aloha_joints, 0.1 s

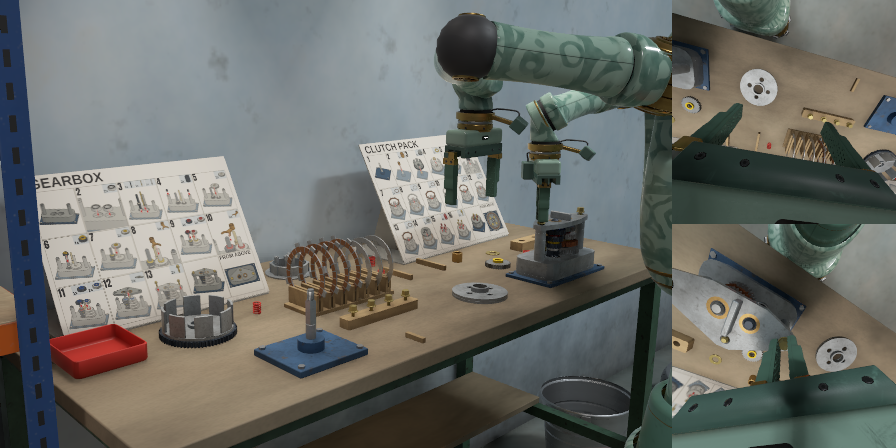R joints 90 8 -99 100 113 -97 80, 381 26 143, -2 0 -100, -67 74 1, 12. L joints 115 63 -114 127 120 -95 90, 379 274 219, 1 0 -100, 0 100 0, 110. Torso joints 358. Base. Camera -457 1378 466, 72 -66 -22, -67 -74 0
[2.002, 1.106, -1.993, 2.215, 2.100, -1.652, 1.572, 1.00, 1.563, 0.145, -1.730, 1.739, 1.966, -1.701, 1.394, 0.11, 0.358, 0.000, 0.000, 0.000]

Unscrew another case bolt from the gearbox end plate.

[2.006, 1.108, -1.993, 2.217, 2.104, -1.655, 1.573, 1.00, 1.503, 0.151, -1.659, 1.738, 1.960, -1.792, 0.911, 0.00, 0.357, 0.000, 0.000, 0.000]
